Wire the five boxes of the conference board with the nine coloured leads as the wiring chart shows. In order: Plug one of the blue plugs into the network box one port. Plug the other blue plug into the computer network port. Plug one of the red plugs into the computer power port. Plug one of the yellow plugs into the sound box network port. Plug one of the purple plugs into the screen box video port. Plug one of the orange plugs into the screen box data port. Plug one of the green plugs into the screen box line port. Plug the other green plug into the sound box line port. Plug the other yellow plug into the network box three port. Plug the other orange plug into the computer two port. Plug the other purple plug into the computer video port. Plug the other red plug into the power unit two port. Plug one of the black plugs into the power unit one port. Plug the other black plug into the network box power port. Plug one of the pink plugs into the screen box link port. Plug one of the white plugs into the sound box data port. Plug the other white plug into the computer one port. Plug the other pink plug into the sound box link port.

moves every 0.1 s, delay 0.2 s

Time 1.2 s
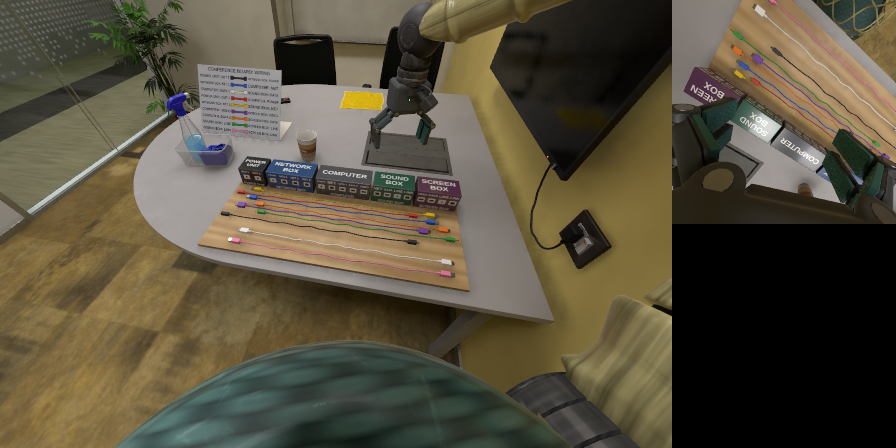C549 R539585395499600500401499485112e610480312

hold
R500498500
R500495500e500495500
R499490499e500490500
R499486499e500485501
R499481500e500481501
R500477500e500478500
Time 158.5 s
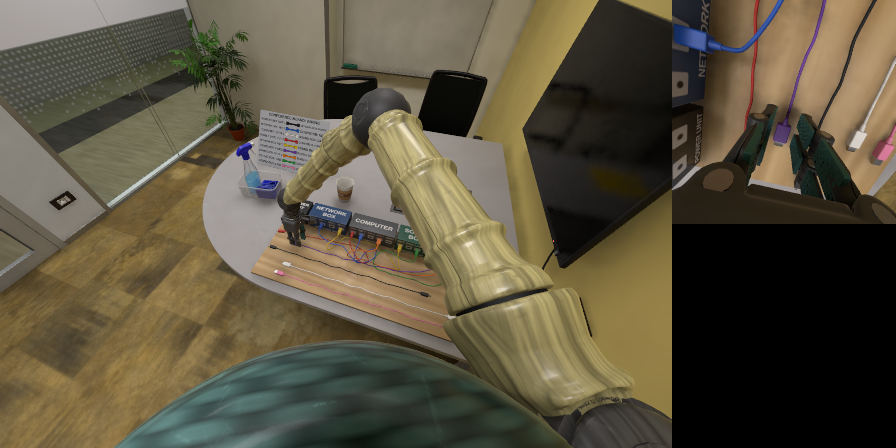C549 R458707411500600501464501407029e520557368

R499504500
R500504500
R500504500
R500504500
R500504500
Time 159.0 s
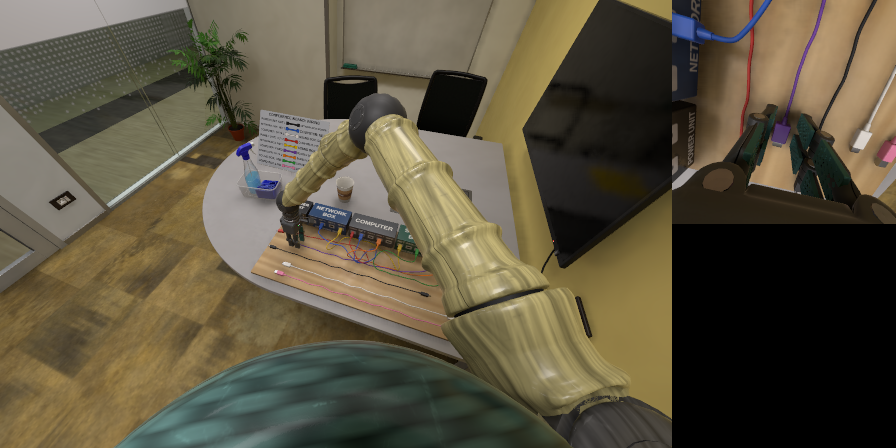C549 R457710411500600500464501407029e519559368

R500505500
R500505500
R500504499
R500504499
R500500500
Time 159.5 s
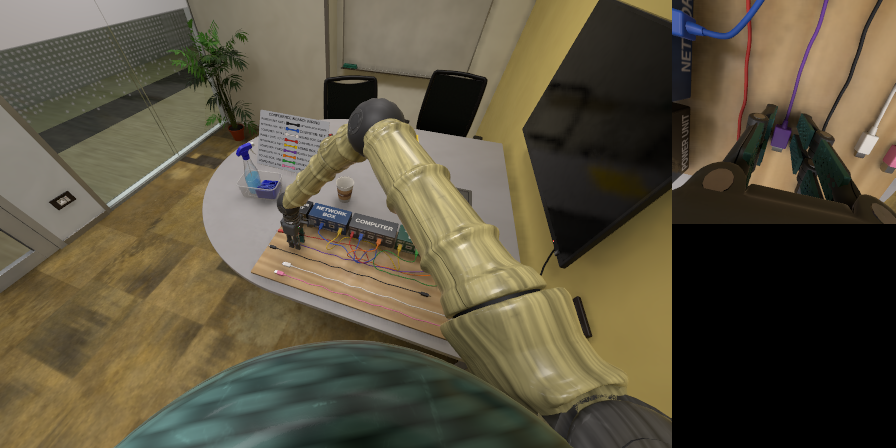C549 R457712411500600500464501407029e518562368

hold
hold
hold
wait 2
R500500500500500500471
hold
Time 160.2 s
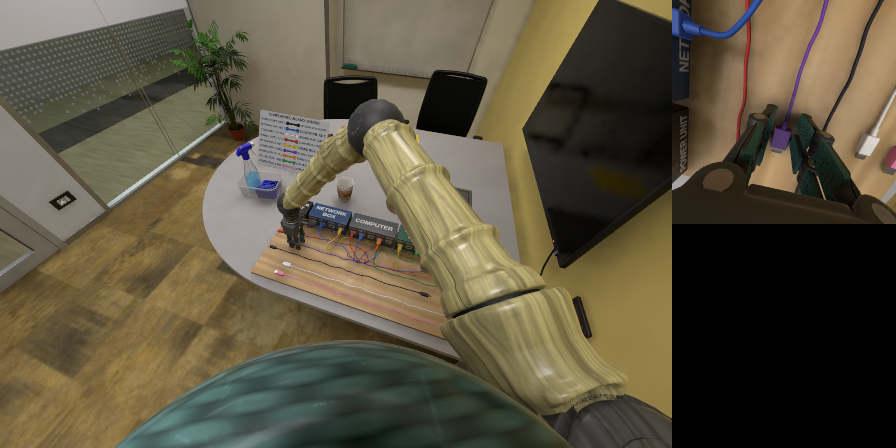C549 R457713411500600501464501407029e518562368

hold
hold
hold
hold
R506487498500504500500
R514475496500508500500
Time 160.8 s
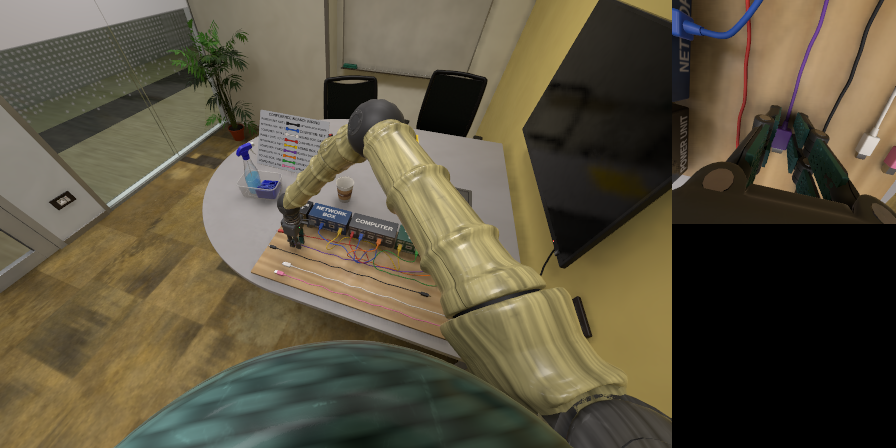C549 R457713411500600500464501407020e518562368

R520474497500516500500
R524482497500524500500
R523489498499528500500
R522493499499528500500
R521495499499528500500
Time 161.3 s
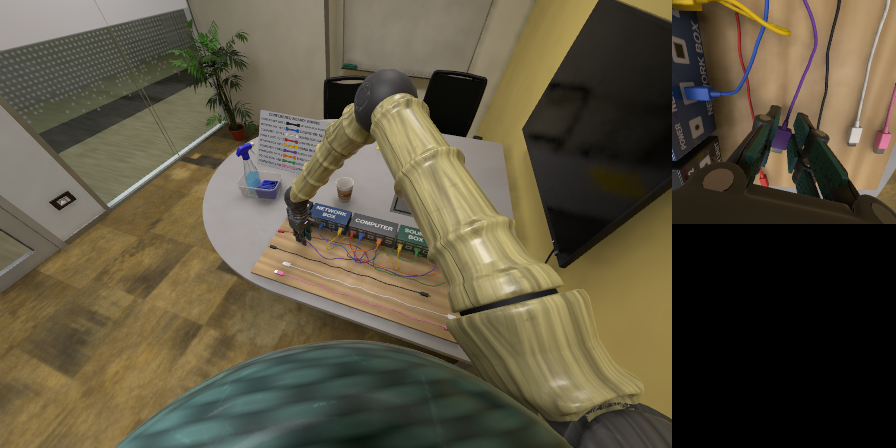C549 R466702410500600501438501421020e521549367

R521495499500528500500e503488498
R522496499500528499500e501488497
R522496499500527500500
R524497498500527500500
R526496497499528500500
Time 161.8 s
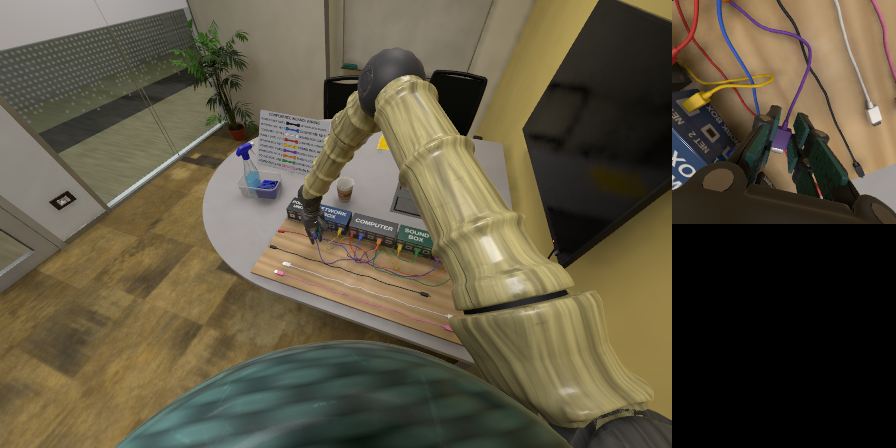C549 R477700409500600500408500460020e522540365

R531495496499528500500
R537496495500527500500
R546496492500525499500
R554496489500522499500
R557497488500515500500
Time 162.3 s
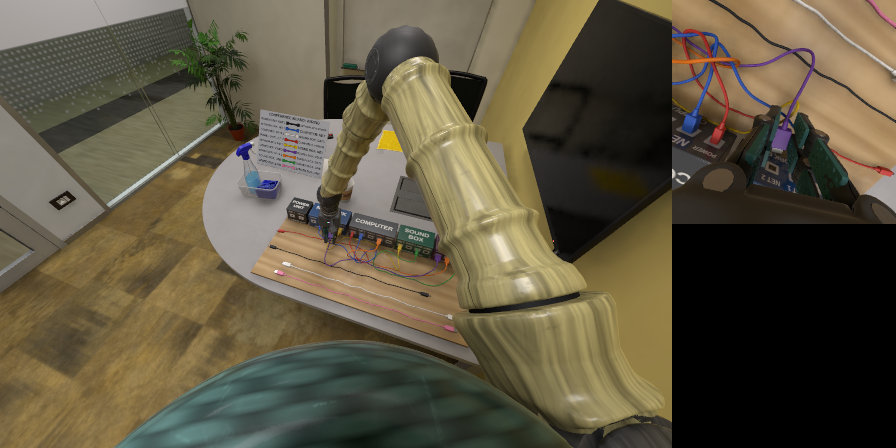C549 R496698407500600500401500517020e525533364

R558498486499507500500
R558499485
R558498486e541491500
R557499486500500499500e541494500
R555502486e539496499
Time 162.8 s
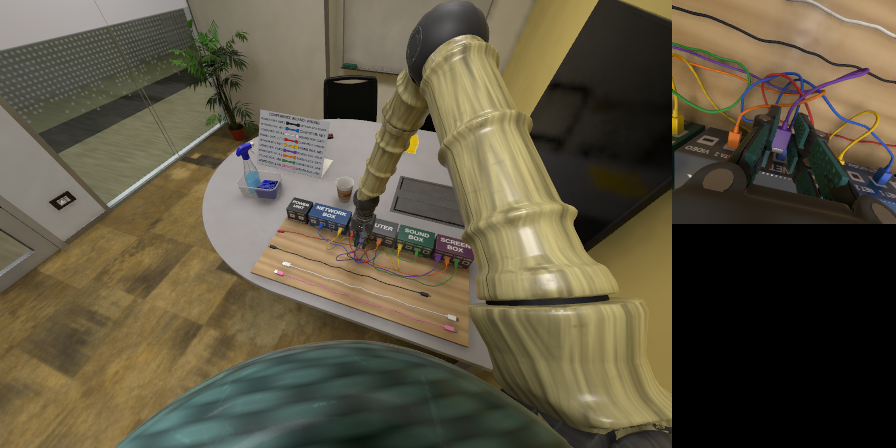C549 R527696399500600500406500535020e540526364

R543509493e529505502
R528516500e519514505
R514516503e508515505
R505512504e502512504
R501506503e499506502
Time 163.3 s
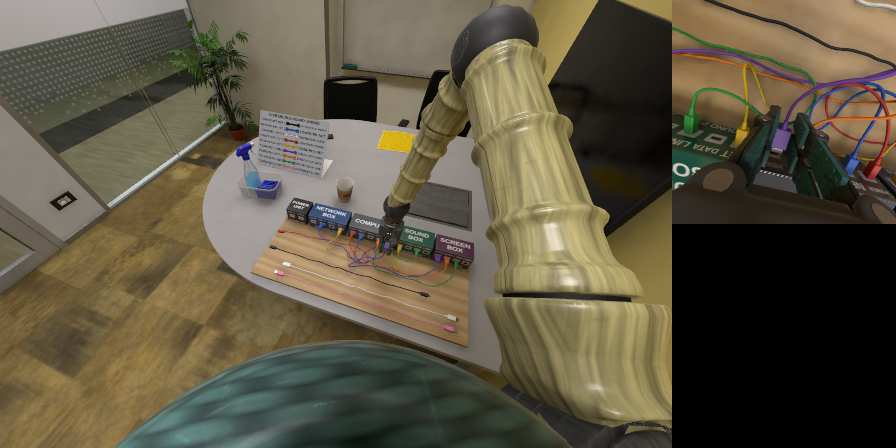C549 R549700395500600499406500535020e559527365

R500503501e499503501
Re499502501
hold
hold
hold
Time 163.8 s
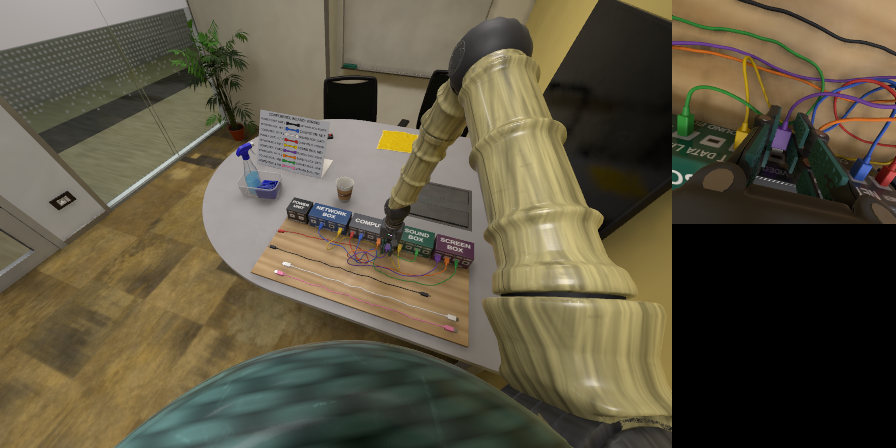C549 R551704396501600500406501535020e560531366

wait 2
R500500501
R500500503
R500499504
R501499505
R501500505
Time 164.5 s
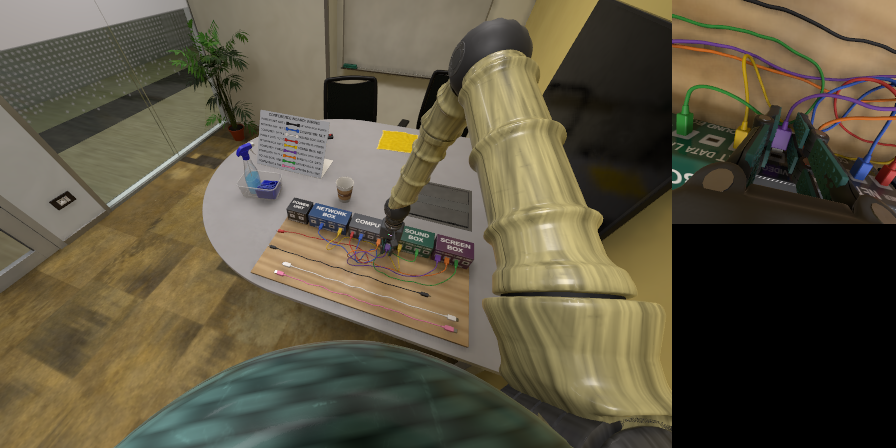C549 R551704397501600499406501535020e560531366

R501500504
R502500505
R502500506
R502500507
R503501508
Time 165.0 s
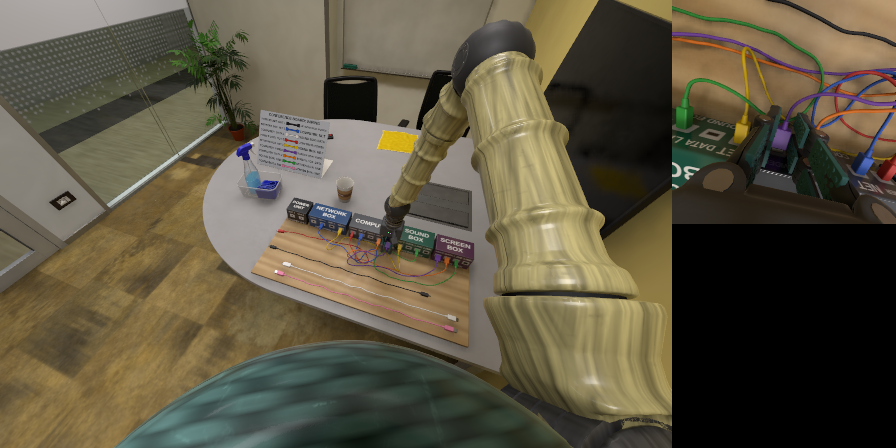C549 R552704399500600499406501535020e562532366

R503501508
hold
hold
R501500502
R500500500501501500510
R500500500501501500508
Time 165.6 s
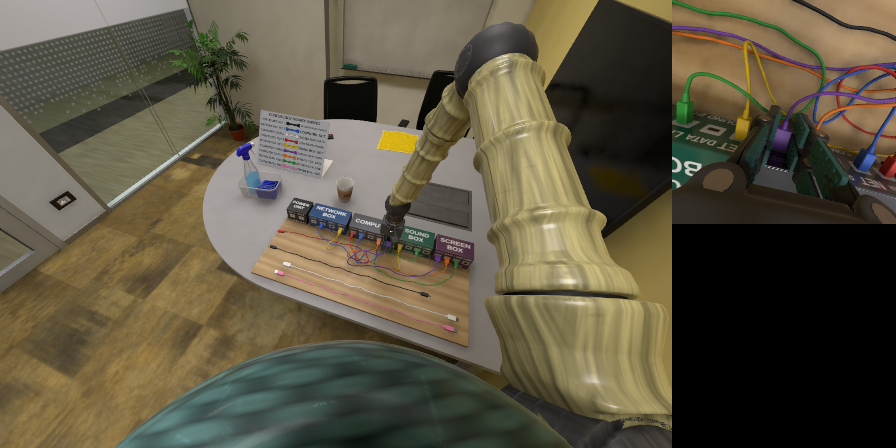C549 R552704401500600499406501535020e563533366

hold
hold
R499497499500499500500
R495484497500498500500
R489472496500496500500
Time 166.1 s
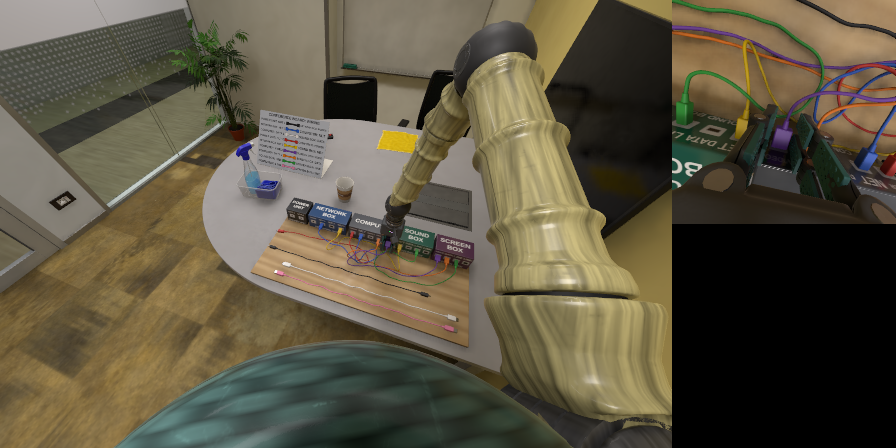C549 R552704400500600500407500536028e563532366

R470472500500488500500
R451480507500479500500
R441491513500474499500
R440499517500473500500
R440502517499472500500
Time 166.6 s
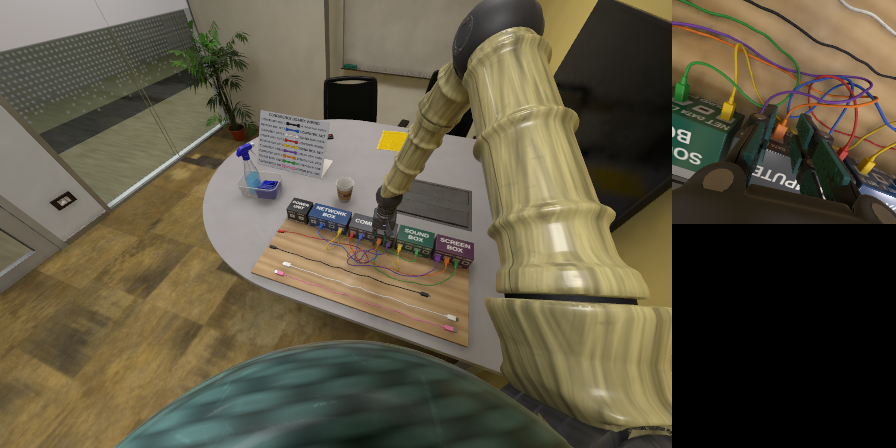C549 R540693401500600500402500517028e556523363

R441501517500472500500e483518506
R440501516500472501500e483519506
R440501517500473501500e482521506
R440502517500473500500e482522505
R441502516501473500500e481525505
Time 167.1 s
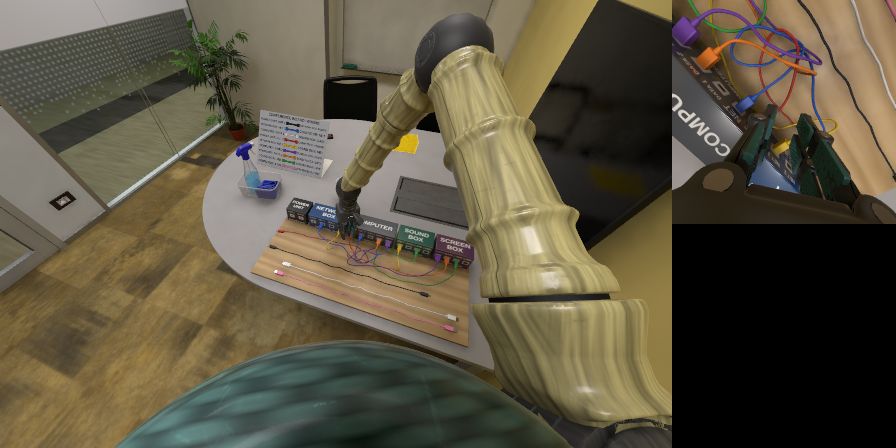C549 R507693410500600500407500465028e544531366

R441501516501473501500
R441501516500472501500
R441502517500472500500
R440503517501472501503
R441505516501473501500
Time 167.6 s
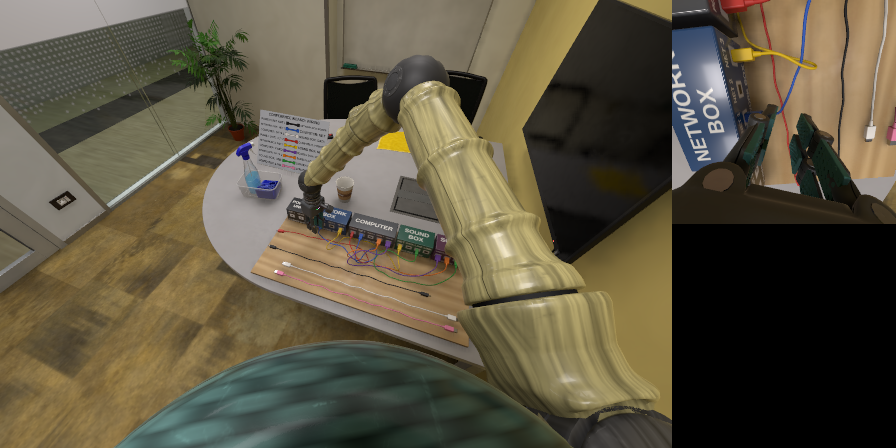C549 R477694419500600500433500426028e533546369

R444508515501475500500e471543498
R458518511501481500500e474543497
R475526507501488501500
R489523503501494501500
R497516500
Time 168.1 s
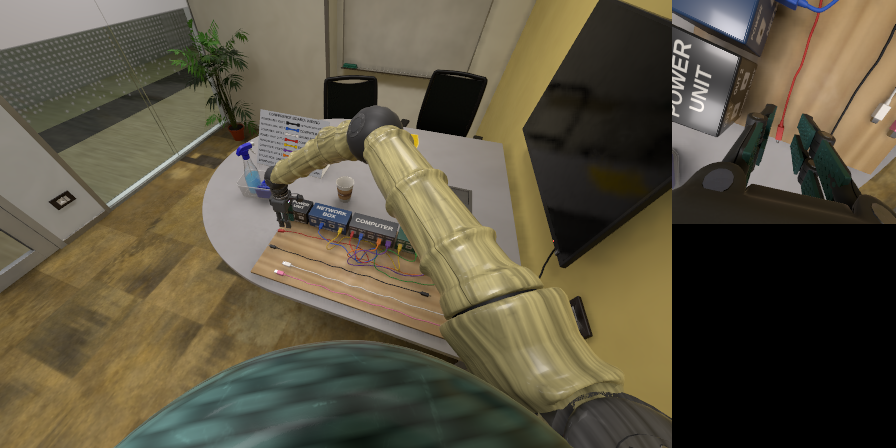C549 R445698428501600499480500402031e517567368

R500508501
R501505500
hold
hold
hold
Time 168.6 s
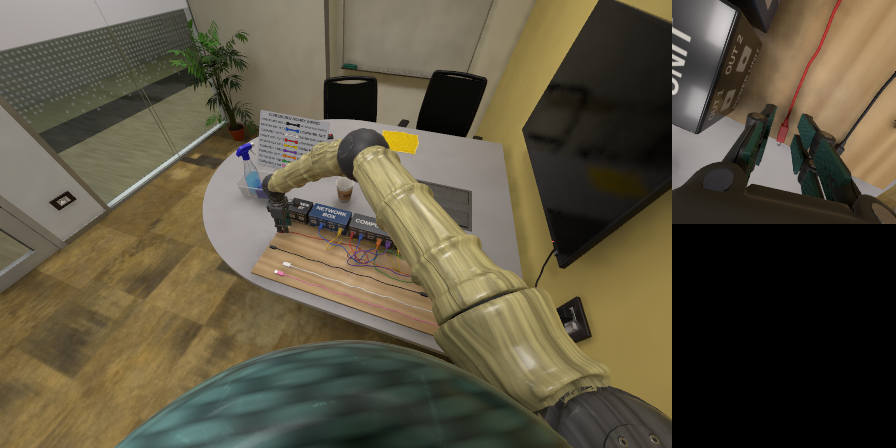C549 R441706429500600500486500401031e513576367

R500500500500500500489
R498502500
R497503499
R496504498500499500500
R496504498
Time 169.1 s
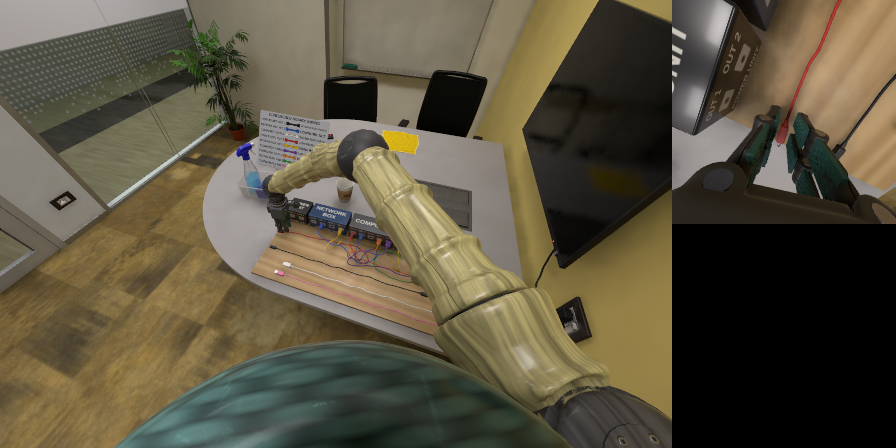C549 R441707429500600500485500401020e513577367

R497504498500499500500
R499504500
R500504500
R500504500
R500504500
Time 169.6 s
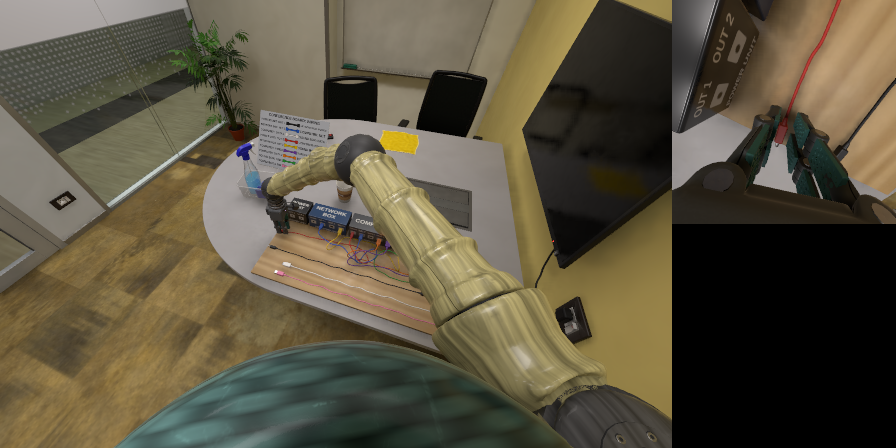C549 R440710429500600500487500401020e512579366

R500505499
R500505499
R500504500
R500504500
R500504500
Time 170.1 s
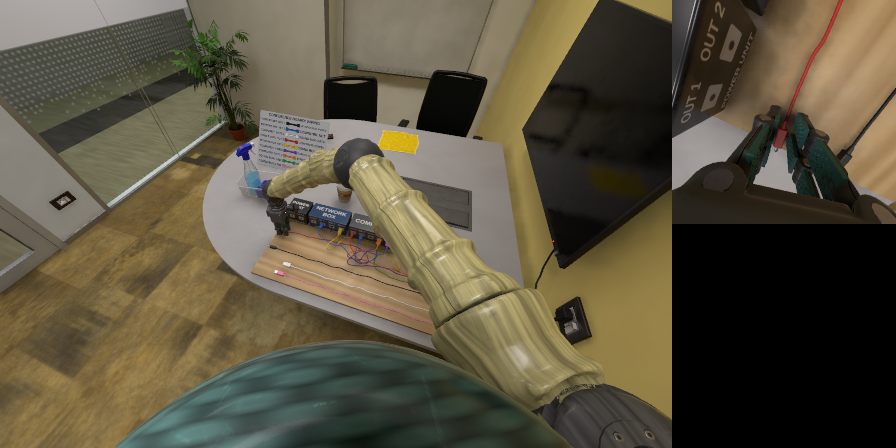C549 R440712429500600500487500401020e511581366

R500502500
R500500500
hold
hold
hold
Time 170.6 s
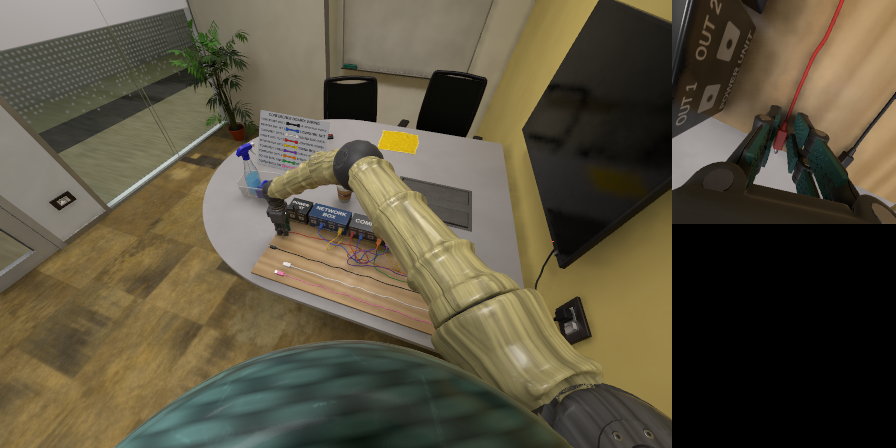C549 R440713429500600500487500401020e511582366

hold
hold
R500500500500500500480
hold
hold
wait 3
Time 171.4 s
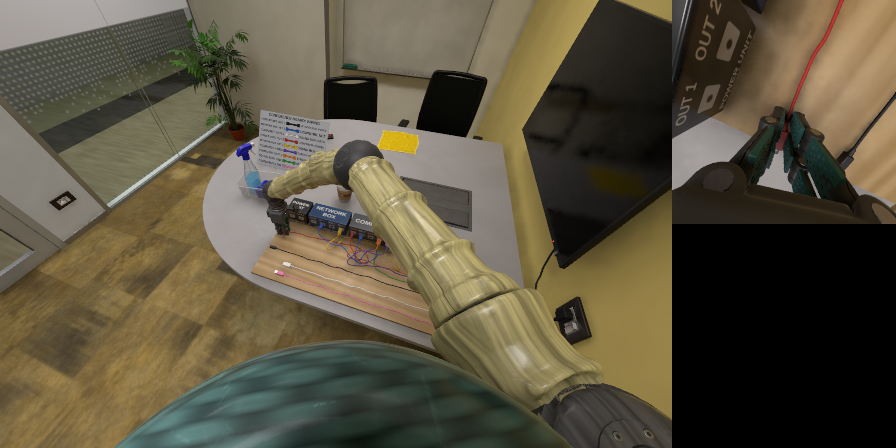C549 R440713429500600500487500401011e511582366

R504483500500502500500
R508468499500505500500
R510465499500514500500
R511474498500524500500
R510483500499529500500
R509490500499530500500
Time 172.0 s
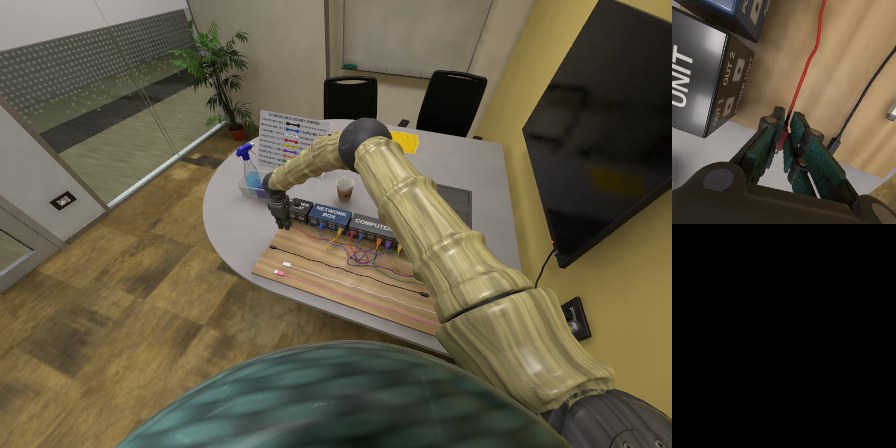C549 R443702428500600501471501404011e514571367

R508493500500530500500e500487499
R507495500500530500500e499489498
R507497500500529500500e496491498
R506498500500529500500e495492498
R506500500500529500500
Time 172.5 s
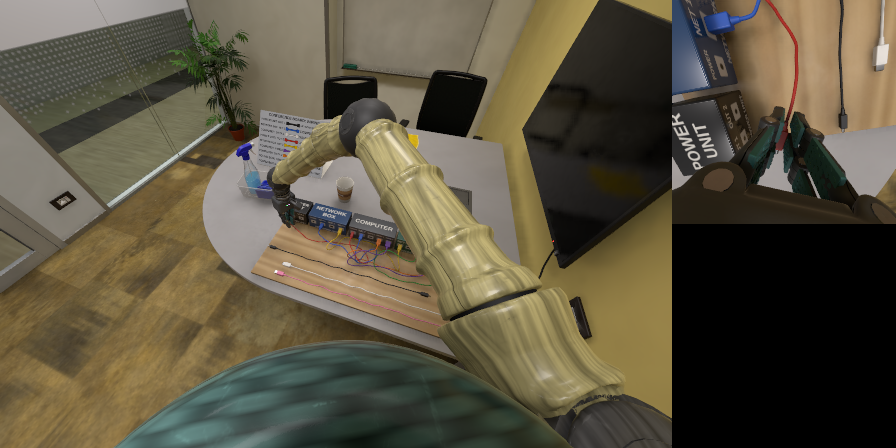C549 R448697428500600500427500431011e514561367

R507500500500530500500
R507500500500530500500
R506501501500529500500
R507504501499529500500
R507505502500529500500
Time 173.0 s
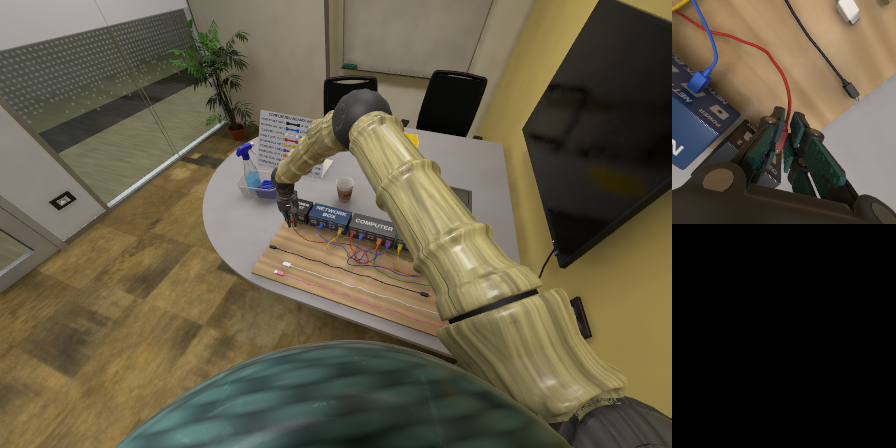C549 R452697429500600500401500487011e511556365

R507508504500525500500
R506510505500520500500e497510501
R504512504500512500500e501512502
R503512503500505500500
R502508503
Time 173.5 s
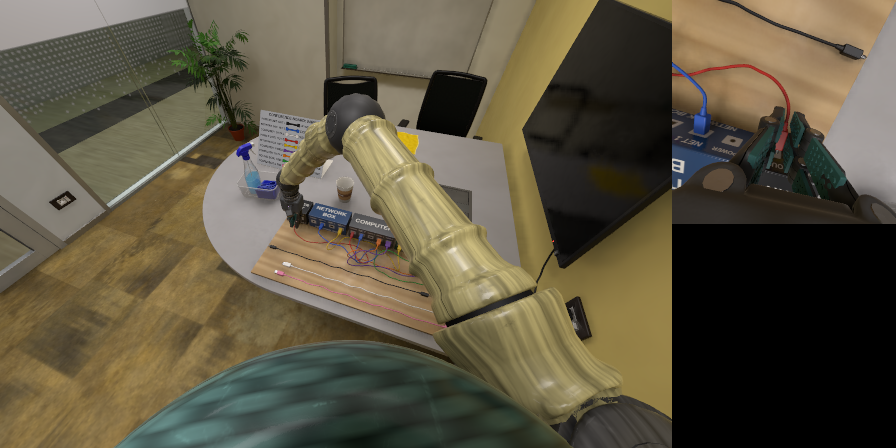C549 R456701431500600500406500533011e508558364

R500505502
R500502501501500500500
R500500500
hold
hold
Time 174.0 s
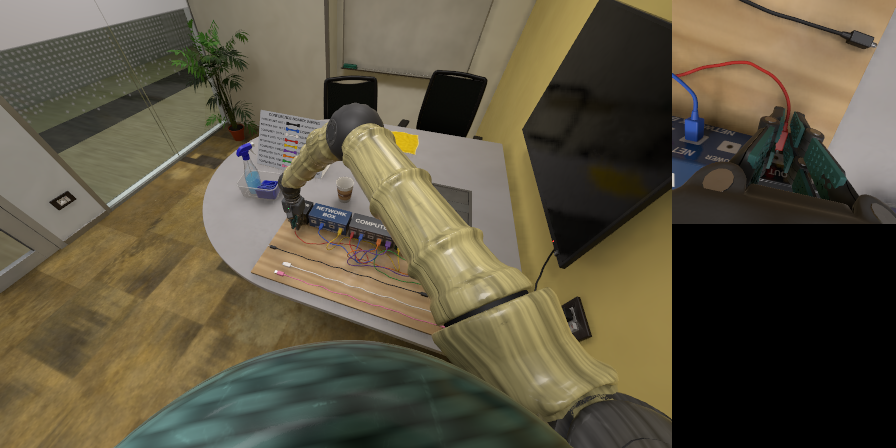C549 R456705432500600500406500535011e508562365

hold
R500500502
R500500504
R501500505
R501499505
R501499504
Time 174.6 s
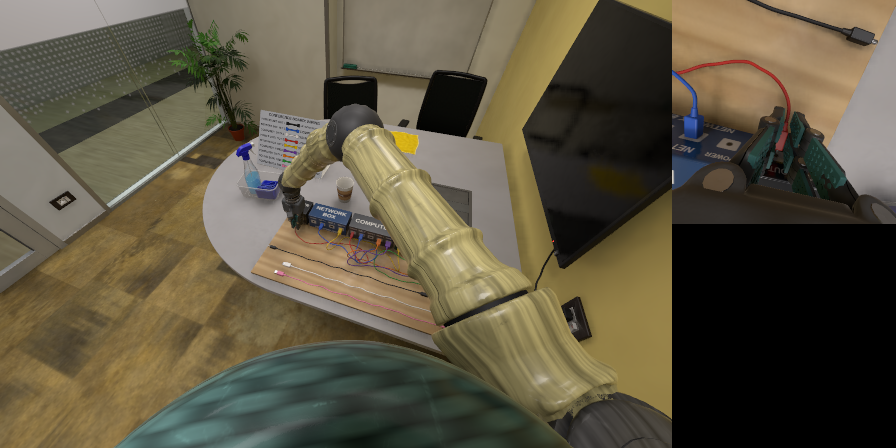C549 R456705433500600500406500535011e508563365

R502500505
R502500506
R503500507
R503500508
R503500509
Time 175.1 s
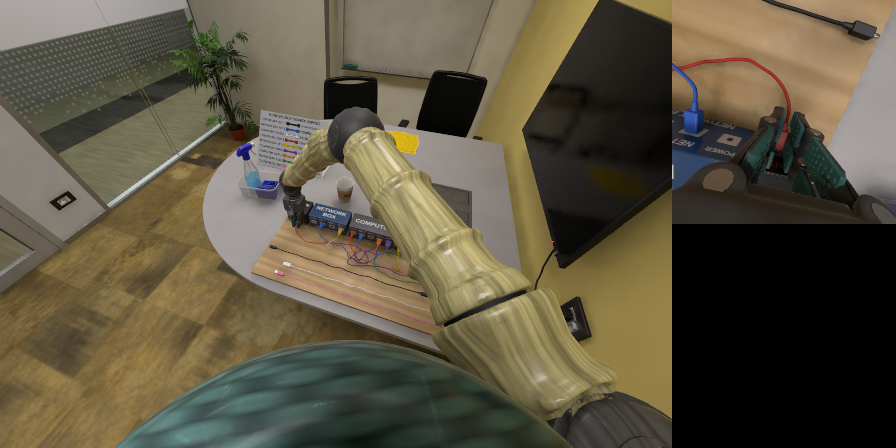C549 R457705435500600500406500535011e508564365

R503500508
hold
hold
R501500503
R500500501501500500510
R500500500501500500507
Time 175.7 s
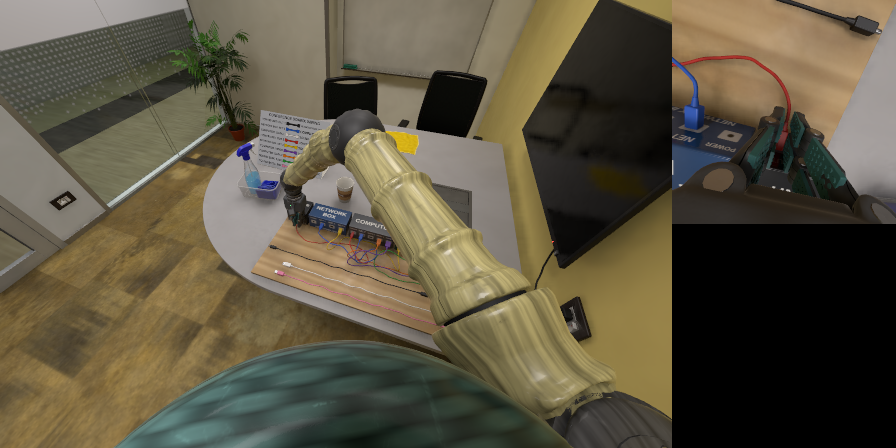C549 R457705436500600499406500535011e509565366

hold
hold
R499497498
R497485494500497500500
R494472490500492500500
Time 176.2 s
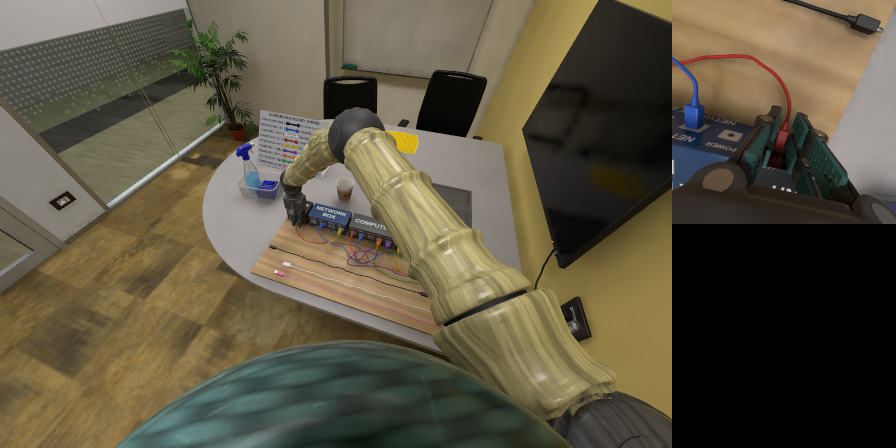C549 R457705435500600500406500535018e509565365

R490472485500483500503
R486481480500475499504
R486491480499471499500
R486496481499470500500e504495501
R487500482500470500500e505499502
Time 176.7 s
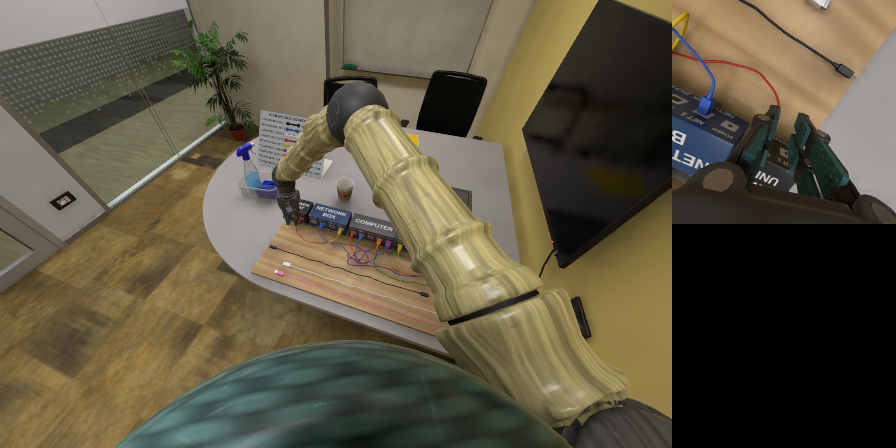C549 R452694428500600501400500506022e508553364

R486500482500470500504
R485501482500471500500
R486502482500471500500
R487503482499470500500
R487504482499470500503
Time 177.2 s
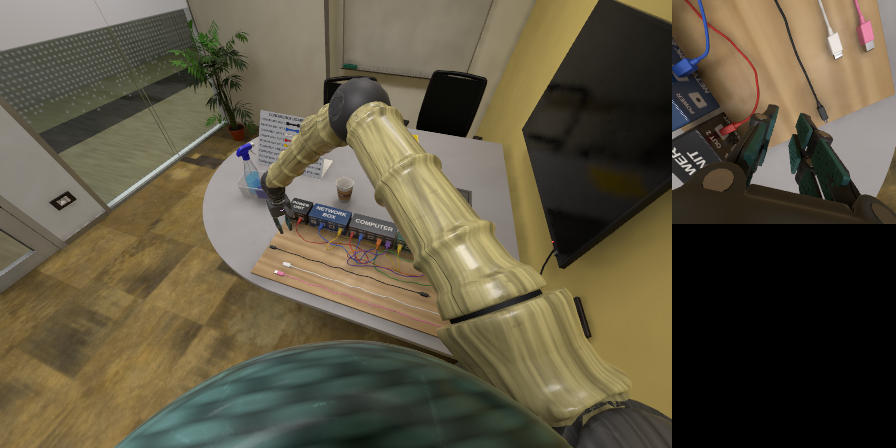C549 R444694418500600501413500450026e509551364

R486508482500471500500
R486511483500472500500e499511501
R489517485500476500500e499516502
R492521489500482500500e497520502
R495520494500489500500
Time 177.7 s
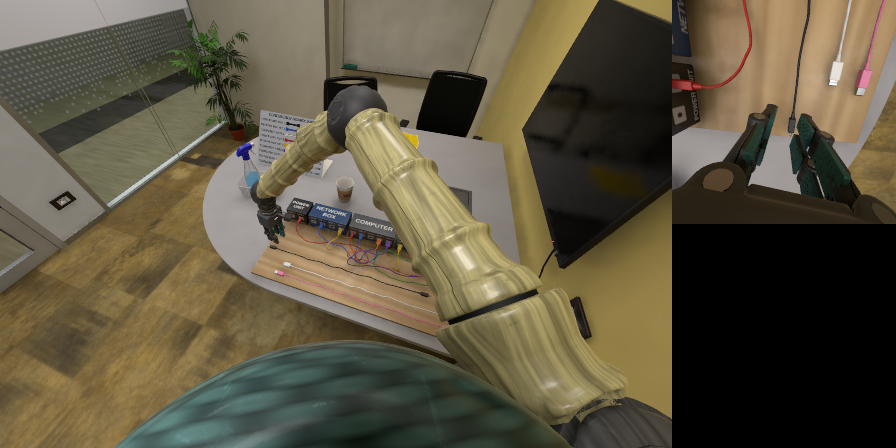C549 R437698408500600500453500412029e508554364

R498515498
R500509499
R501505499
hold
hold
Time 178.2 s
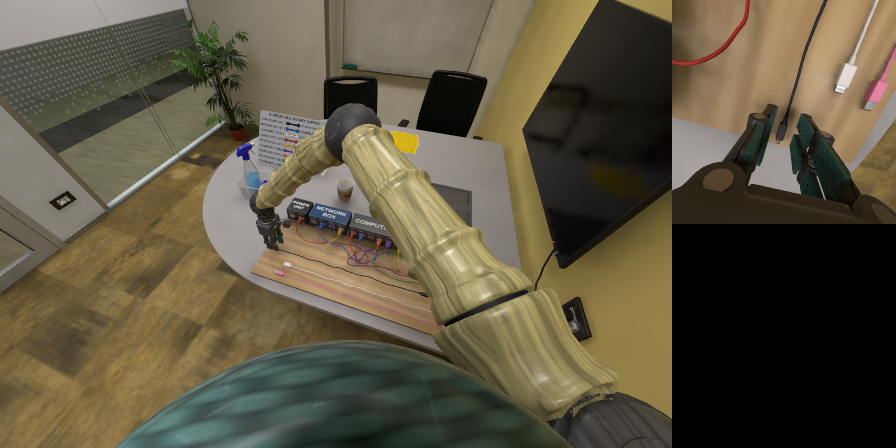C549 R435707406500600500465500406029e507562364

hold
R499501500500500500491
R498502500
R498504499
R498504500500499500500
R498504500
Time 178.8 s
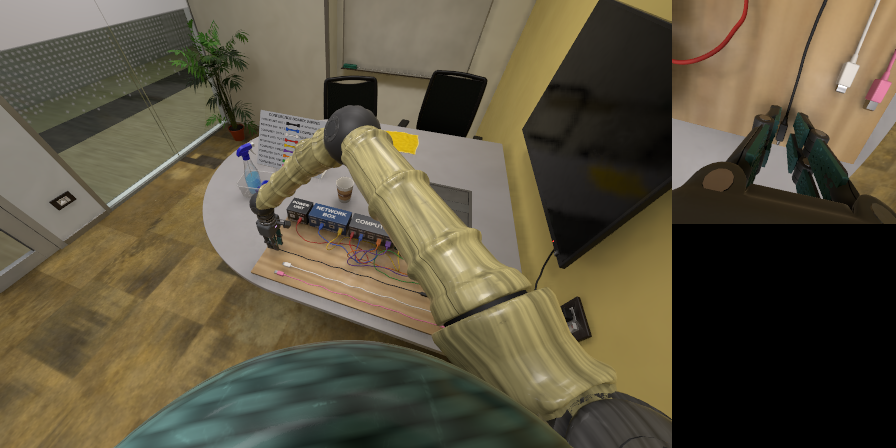C549 R435707406500600500465500406020e506563364

R499504500
R500505499
R500505499
R500504500
R500504500
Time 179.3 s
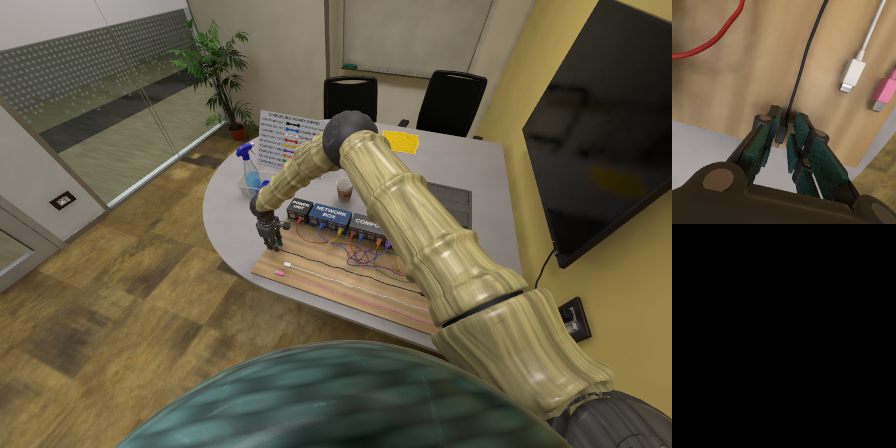C549 R434710406500600500466500406020e506566364

R500504500
R499504500
R499504500
R500505499
R500504499
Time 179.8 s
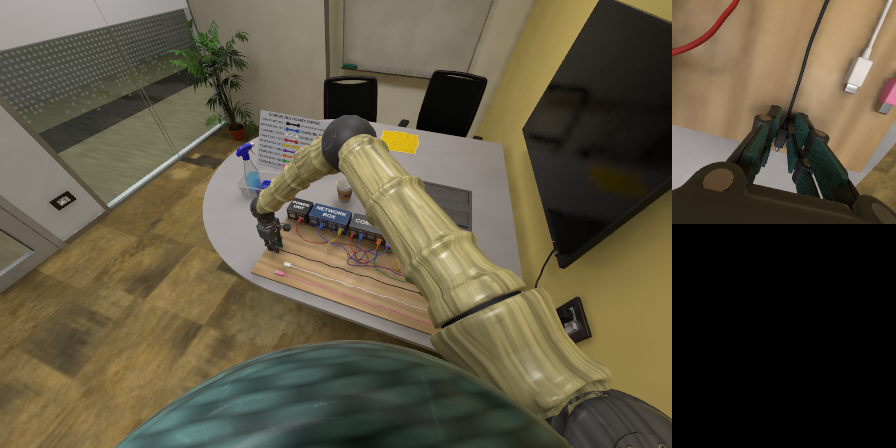C549 R434712406500600500466500406020e505568364

R500500500
hold
hold
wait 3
R500500499500500500480
hold
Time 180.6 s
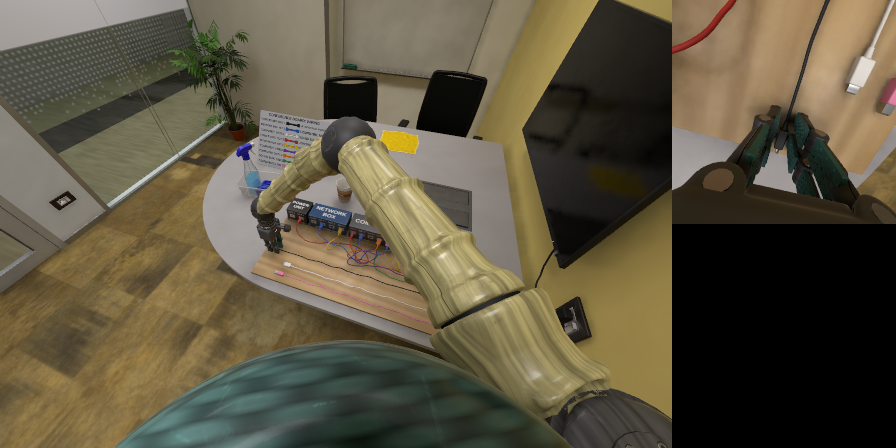C549 R434713406500600500466500406020e505569364

hold
hold
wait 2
R505486501500504500500
R509474503500510500500
R510473509500518500500
